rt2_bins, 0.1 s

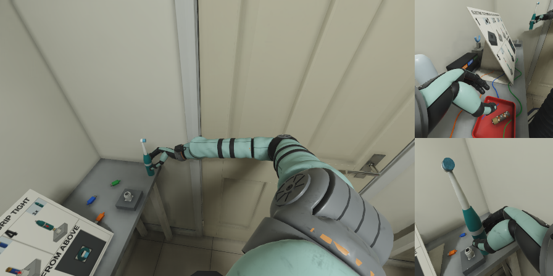R 514 -213 180, 12 89 -44, 99 -13 0, 20, tips 12 23 104, 17 56 105, 3 56 105. L 166 475 102, -10 -62 -78, -99 16 -1, 29, tips 13 -18 104, 20 -60 106, 5 -61 105. Base. Camera 54 -60 677, 54 -55 -64, -71 -71 0

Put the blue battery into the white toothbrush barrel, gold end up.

0 128 128 128 128 128 128 238 128 128 128 128 128 128 128 128 128 133 130 130 141 125 124 162 128 128 128 128 128 128 128 128 128 128 128 128
